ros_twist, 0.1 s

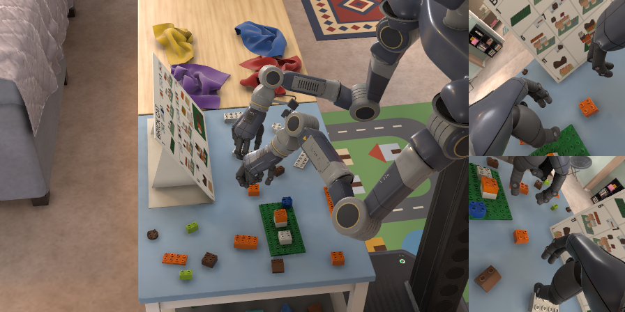R 482 -192 831, 1 1 -100, 70 72 1, 43, tips 15 18 124, 24 76 125, 7 75 125, -10 40 66, -21 39 59. L 484 -32 861, 0 1 -100, -100 7 0, 43, tips 15 -18 124, 24 -76 125, 6 -76 125, -10 -40 66, -22 -39 60. Base. Camera 671 1282 2138, -7 -74 -66, -99 10 -1

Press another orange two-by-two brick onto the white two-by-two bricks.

right_twist: {linear: {x: 0.041, y: -0.178, z: -0.040}, angular: {x: 0.03, y: 0.01, z: 0.60}}
right_gripper: {position: 0.043}
right_thumb: {thumb_x: 0.000, thumb_y: 0.000, thumb_z: 0.000}
right_index: {index_x: 0.000, index_y: 0.000, index_z: 0.000}
right_middle: {middle_x: 0.000, middle_y: 0.000, middle_z: 0.000}
right_ring: {ring_x: 0.000, ring_y: 0.000, ring_z: 0.000}
right_little: {little_x: 0.000, little_y: 0.000, little_z: 0.000}
left_twist: {linear: {x: 0.001, y: -0.161, z: -0.116}, angular: {x: 0.00, y: 0.00, z: 0.00}}
left_gripper: {position: 0.044}
left_thumb: {thumb_x: 0.000, thumb_y: 0.000, thumb_z: 0.000}
left_index: {index_x: 0.000, index_y: 0.000, index_z: 0.000}
left_middle: {middle_x: 0.000, middle_y: 0.000, middle_z: 0.000}
left_ring: {ring_x: 0.000, ring_y: 0.000, ring_z: 0.000}
left_little: {little_x: 0.000, little_y: 0.000, little_z: 0.000}
cmd_vel: {linear: {x: 0.000, y: 0.000}, angular: {z: 0.00}}
